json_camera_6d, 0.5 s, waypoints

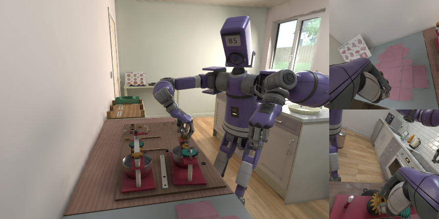R 103 125 902, 3 96 27, 90 9 -44, 13, tips 13 33 124, 24 60 126, 6 61 125, -10 43 56. L 294 113 581, 0 96 28, 71 -20 68, 0, tips 14 -41 124, 24 -50 125, 6 -50 125, -10 -41 61. Base. Camera 542, 0 -96 -28
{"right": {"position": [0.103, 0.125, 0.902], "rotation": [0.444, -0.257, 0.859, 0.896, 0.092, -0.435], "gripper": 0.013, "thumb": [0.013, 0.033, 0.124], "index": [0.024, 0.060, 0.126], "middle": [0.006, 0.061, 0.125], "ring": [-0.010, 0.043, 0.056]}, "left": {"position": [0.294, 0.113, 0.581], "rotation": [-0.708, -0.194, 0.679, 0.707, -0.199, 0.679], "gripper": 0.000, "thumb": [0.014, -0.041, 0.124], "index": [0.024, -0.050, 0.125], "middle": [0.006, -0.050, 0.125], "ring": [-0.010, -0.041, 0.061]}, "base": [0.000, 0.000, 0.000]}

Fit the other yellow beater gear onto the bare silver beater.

{"right": {"position": [0.103, 0.132, 0.904], "rotation": [0.436, -0.274, 0.857, 0.899, 0.087, -0.430], "gripper": 0.000, "thumb": [0.016, 0.042, 0.122], "index": [0.023, 0.053, 0.124], "middle": [0.006, 0.057, 0.124], "ring": [-0.010, 0.043, 0.056]}, "left": {"position": [0.294, 0.113, 0.581], "rotation": [-0.708, -0.195, 0.679, 0.706, -0.199, 0.679], "gripper": 0.000, "thumb": [0.015, -0.044, 0.123], "index": [0.023, -0.048, 0.124], "middle": [0.006, -0.048, 0.124], "ring": [-0.010, -0.041, 0.061]}, "base": [0.000, 0.000, 0.000]}
